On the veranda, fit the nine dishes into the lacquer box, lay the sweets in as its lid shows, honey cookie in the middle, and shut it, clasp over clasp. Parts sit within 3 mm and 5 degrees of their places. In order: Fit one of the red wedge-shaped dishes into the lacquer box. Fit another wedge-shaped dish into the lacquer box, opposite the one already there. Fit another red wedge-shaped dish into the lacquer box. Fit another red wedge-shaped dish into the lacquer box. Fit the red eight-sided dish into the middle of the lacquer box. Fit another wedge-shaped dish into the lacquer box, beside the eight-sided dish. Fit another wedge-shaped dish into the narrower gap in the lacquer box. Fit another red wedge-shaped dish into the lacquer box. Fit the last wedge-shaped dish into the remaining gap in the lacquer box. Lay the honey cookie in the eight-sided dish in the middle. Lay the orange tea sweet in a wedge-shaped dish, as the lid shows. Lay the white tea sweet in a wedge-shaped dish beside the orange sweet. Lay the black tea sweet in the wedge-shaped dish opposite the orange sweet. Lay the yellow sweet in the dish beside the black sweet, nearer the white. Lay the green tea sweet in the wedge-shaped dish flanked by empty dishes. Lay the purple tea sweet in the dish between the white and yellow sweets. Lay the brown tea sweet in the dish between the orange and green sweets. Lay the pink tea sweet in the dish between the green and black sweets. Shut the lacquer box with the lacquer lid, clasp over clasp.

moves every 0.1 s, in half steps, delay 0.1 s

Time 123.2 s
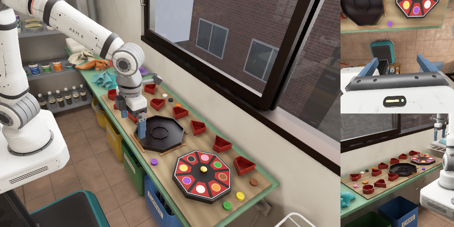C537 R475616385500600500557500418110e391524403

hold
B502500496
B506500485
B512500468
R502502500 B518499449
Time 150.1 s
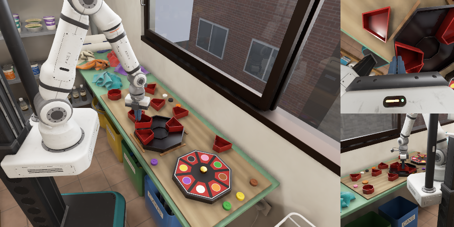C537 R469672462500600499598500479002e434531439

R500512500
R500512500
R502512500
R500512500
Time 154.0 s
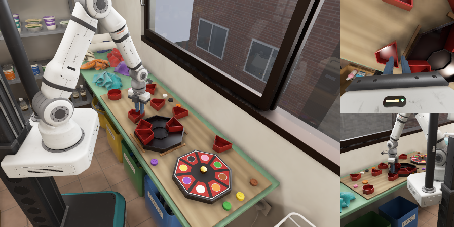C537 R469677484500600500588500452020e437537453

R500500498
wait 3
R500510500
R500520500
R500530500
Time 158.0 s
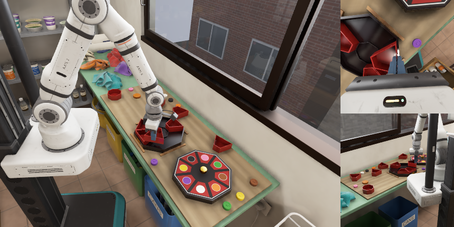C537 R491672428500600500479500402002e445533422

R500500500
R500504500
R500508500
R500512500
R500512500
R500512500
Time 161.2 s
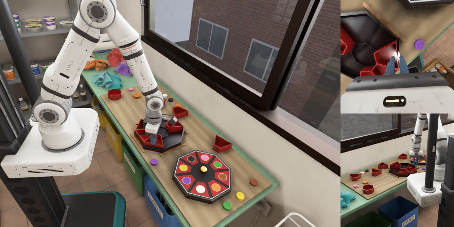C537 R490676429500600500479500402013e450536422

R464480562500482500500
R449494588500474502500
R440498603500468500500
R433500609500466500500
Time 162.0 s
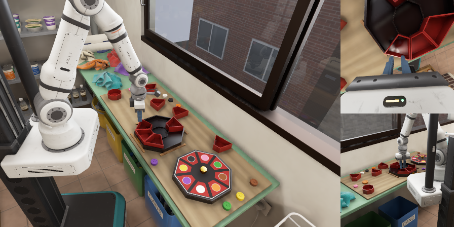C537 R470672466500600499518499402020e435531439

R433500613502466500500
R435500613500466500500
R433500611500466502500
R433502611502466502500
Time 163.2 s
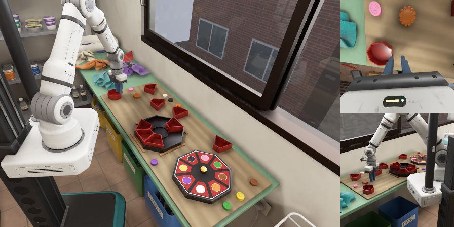C537 R433675530500600499576499435020e417543474

R495508511
hold
hold
hold
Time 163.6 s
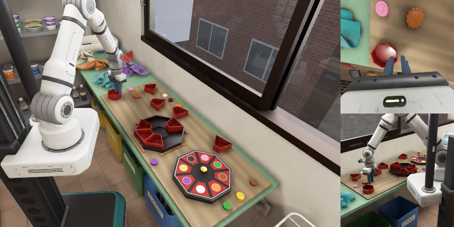C537 R432677532500600499578499437020e416546477

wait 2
R500510500
R500522500
R498532500
R498534502502500500480
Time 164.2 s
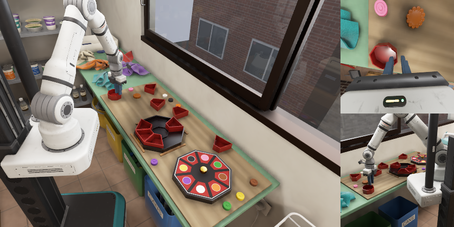C537 R432681532500600499577500437020e416548480

R500528500
R500518500
hold
R500502500
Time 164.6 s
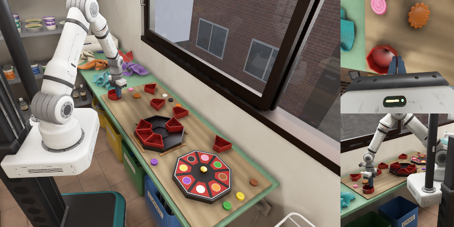C537 R432685532500600500577500437003e417550482

hold
hold
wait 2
R502488498
R507472491500498500500
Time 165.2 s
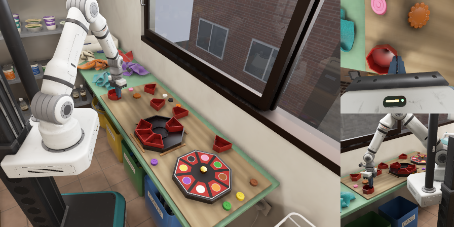C537 R432685532500600500578500437002e417550482

R526446475500496500500
R544430457500492500500
R564434437500488500500
R577448424500486500500
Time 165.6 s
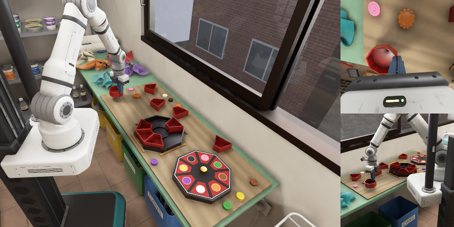C537 R438674526500600500580500440002e418543474

R584470415498486500500
R586486415498486500500
R586498415498486500500
R586500415500486498500
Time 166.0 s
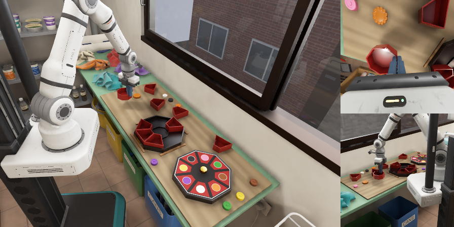C537 R455668508499600500586501448002e424537461

R586500415500484498500
R586500415500484498500
R586500417498486498500
R586500415498486500500
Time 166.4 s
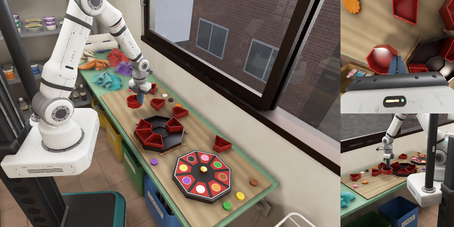C537 R472668491499600500591501458002e432535452

R586500415500484500500
R586502415500484498500
R586502415500486498500
R586502417498486498500
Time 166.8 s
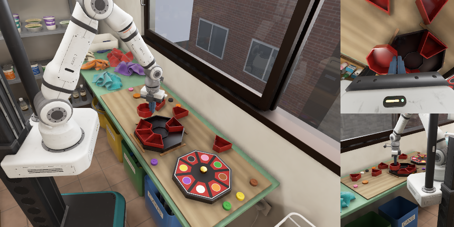C537 R488668473499600500595501468002e441535444

R580508421498486498500
R571512430498488498500
R553516448500490500500
R535516466500494500500
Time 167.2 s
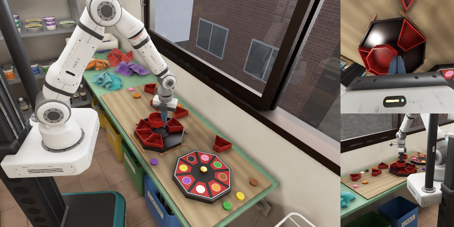C537 R504670457499600500597500477002e449538436

R518512484
R505506493
hold
hold
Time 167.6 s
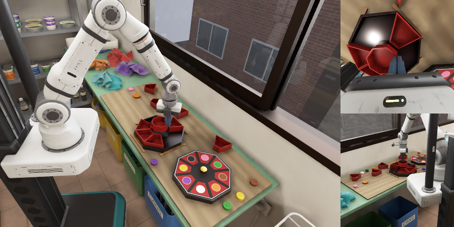C537 R507672454500600500598500479002e454540435

hold
hold
R500500500
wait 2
R500502500
R500506500
R500510500
R500512500
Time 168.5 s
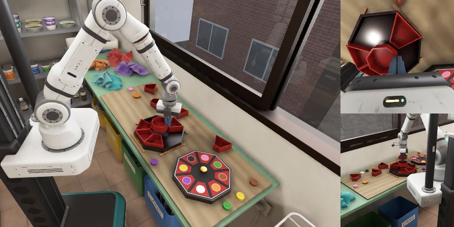C537 R507673454500600500598500478002e454541435

R498512500
R500512500
R500512500
R500510500
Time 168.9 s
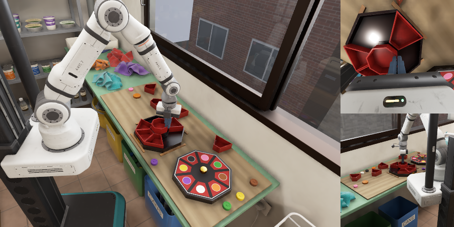C537 R507675454500600500598500478002e456542435

R500510500
R500512500
R500512500
R500512500
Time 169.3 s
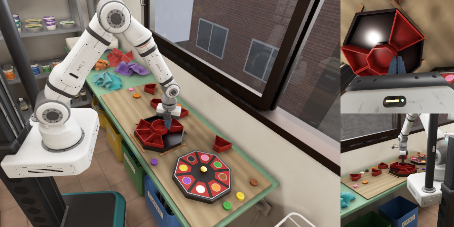C537 R507678454500600500598500478002e457543436

R498510500
R498512500
R500512500
R500512500
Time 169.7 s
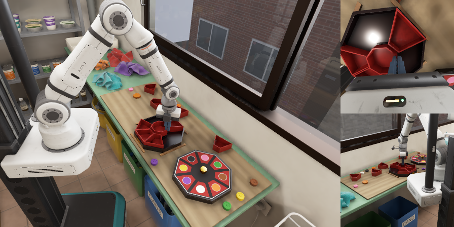C537 R507680454500600500598500478002e459545437

R500510500
R500508500
R500506500
hold
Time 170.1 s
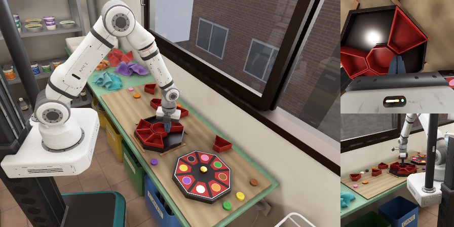C537 R507683454500600500598500478002e460546437

hold
R500502500500498500511
hold
hold
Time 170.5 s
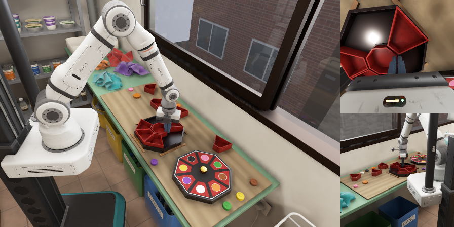C537 R507683454500600500598500479008e460546437

hold
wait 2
R500484500
R500468500
R498452502500502500500
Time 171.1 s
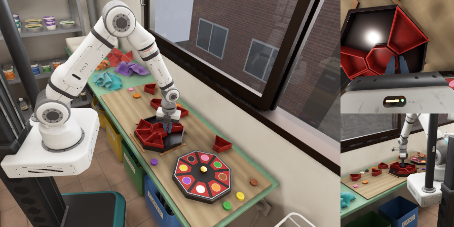C537 R507682454499600500598500479013e460546437

R497450510500502500507
R494460537500504500500
R489478566500508500500
R486492594500512500500
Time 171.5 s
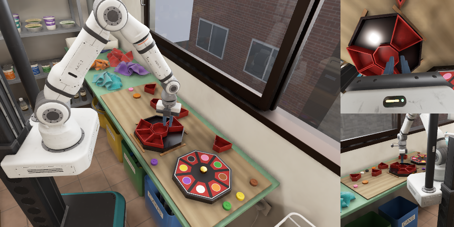C537 R506673457500600500597500478020e454541436

R483498610500514500500
R480500619500516500500
R478500621500516500500
R480502619500516502500
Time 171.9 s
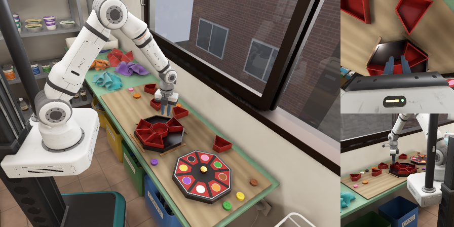C537 R504672478500600499595500468020e452543447

R480502617500516502500
R481510612502514500500
R482516602502512500500
R488520578502510500500
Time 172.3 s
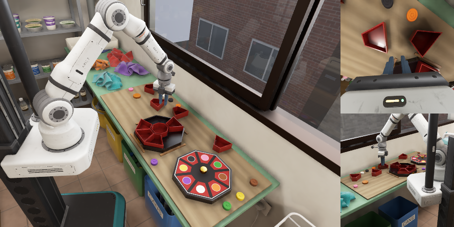C537 R500673503500600499591500458020e450549460

R493520551500508500500
R496514524
R497508508
R500502500502500500500
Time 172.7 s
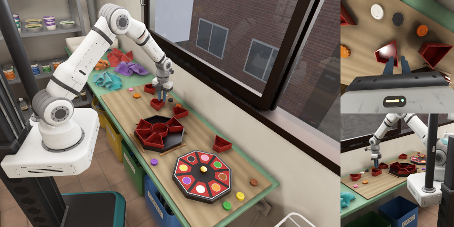C537 R498677515500600499588500453020e451555468

hold
R500498500
hold
hold
hold
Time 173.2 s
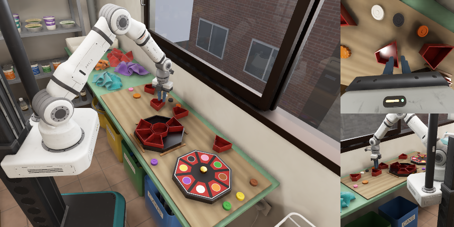C537 R498677515500600499588500453020e451555468

R500510500
R500520500
R500530500
R500530502500500500480
R500524500
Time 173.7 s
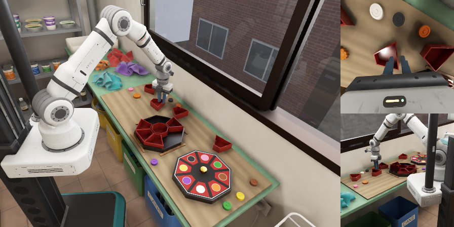C537 R498680515500600499588500453020e452557469

R500516500
hold
hold
hold
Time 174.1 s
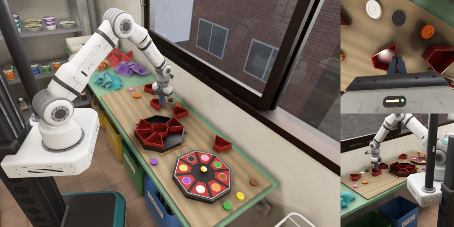C537 R498684515500600499588500453003e453559470

hold
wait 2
R500486498500498500500
R503470490
R515446468500496500500
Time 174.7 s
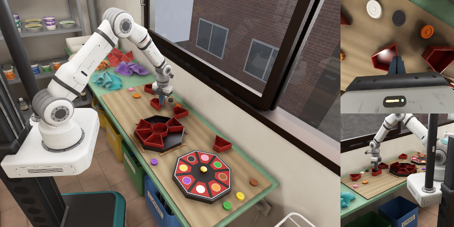C537 R499682514500600499589500454002e452557469

R526432443500494500500
R536434418500490500500
R542450401500488500500
R546470395500488500500
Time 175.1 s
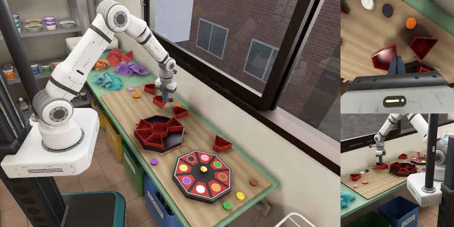C537 R505669499500600500591500459002e451548457

R547488393498488500500
R547496393498486500500
R547500393498486500500
R547500393500488500500
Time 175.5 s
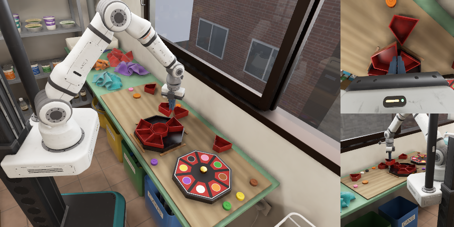C537 R513668479499600500594501467002e454545448

R545502393498488500500
R542506399498488500500
R537512412498490498500
R529516435500492498500
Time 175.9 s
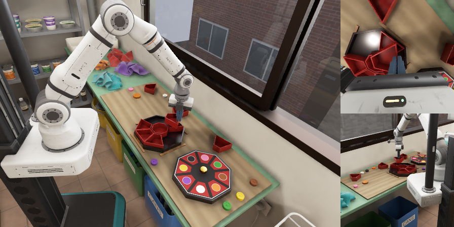C537 R522669458499600499597501475002e459545437

R520516458
R508510479500498500500
R501504492
R500502500
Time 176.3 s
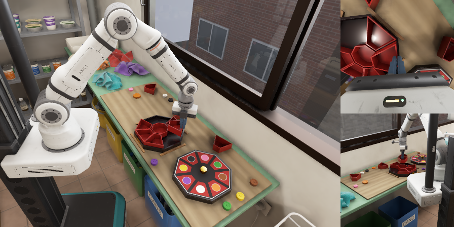C537 R525671450499600499598500478002e463547433

hold
hold
hold
hold
R500502500
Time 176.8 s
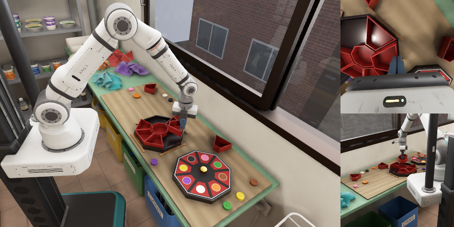C537 R525672450500600499598500478002e463547433

R500506500
R500510500
R500510500
R500512500
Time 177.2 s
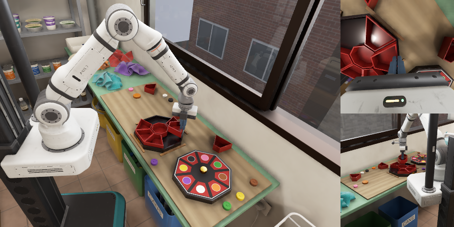C537 R525673450499600499598500478002e463548433

R498512500
R498512500
R498510500
R500510500
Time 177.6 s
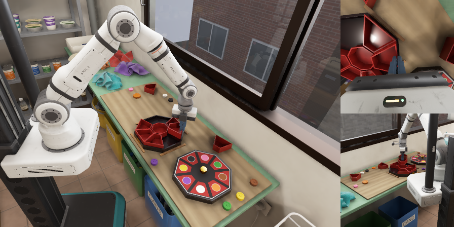C537 R525676450500600499598500478002e465549433

R500512500
R500512500
R498512500
R500510500
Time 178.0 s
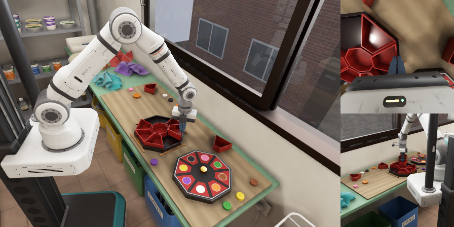C537 R525678450499600499598500478002e466550434

R500510500
R502510498
R500512498
R500512500
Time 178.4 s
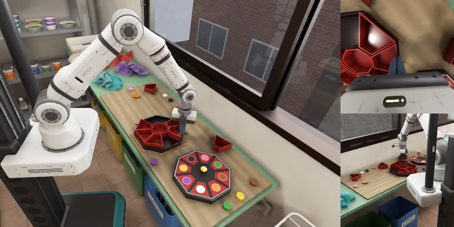C537 R525680450499600499598500478002e467551434

R500510500
R500506500
hold
hold
R500502500500500500511
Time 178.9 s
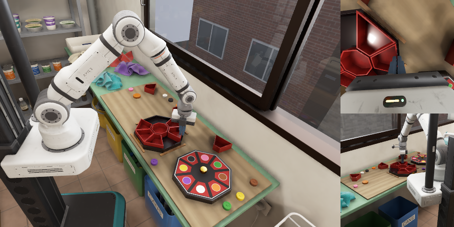C537 R525682450499600499598500478002e468552434

hold
hold
hold
hold
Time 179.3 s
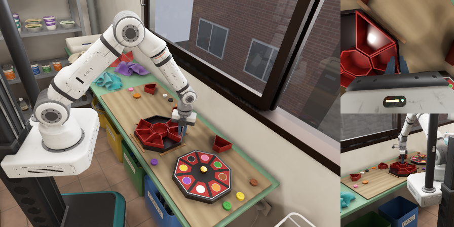C537 R525683450499600499598500478013e468553434

hold
R500486500
R500472500
R498456504
R499452510500504500507
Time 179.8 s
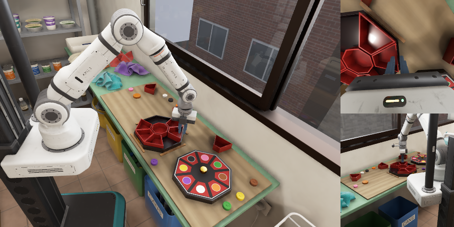C537 R525679450500600499598500478013e467551434

R501460532500516500500
R502478556500530500500
R504492582500542500500
R504498598500552500500
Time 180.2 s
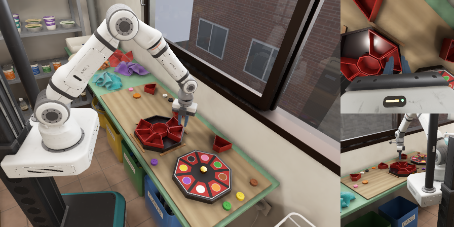C537 R526672458500600499593500464020e463548436

R505500606500556500500
R503504608500556500500
R502512600500552500500
R503518588502546500500
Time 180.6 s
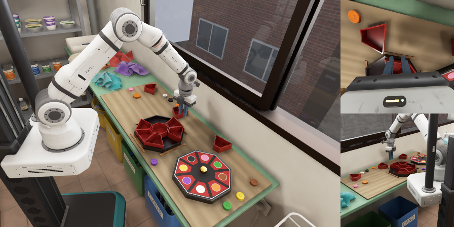C537 R527672480500600499573499431020e464553447

R503520564502536500500
R502516542502524500500
R500510520
R499506508
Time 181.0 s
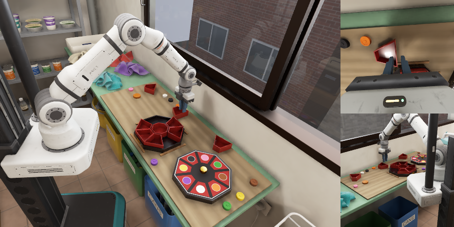C537 R528676492499600499555500417020e466560455

hold
R500500500500500500500
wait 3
R500510500
R500520500
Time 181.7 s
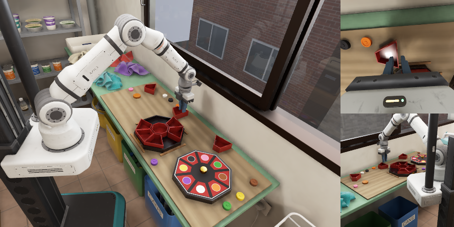C537 R528677492499600499555500417020e466560456

R500530498
R500532498500502500480
R500526498
R500514500
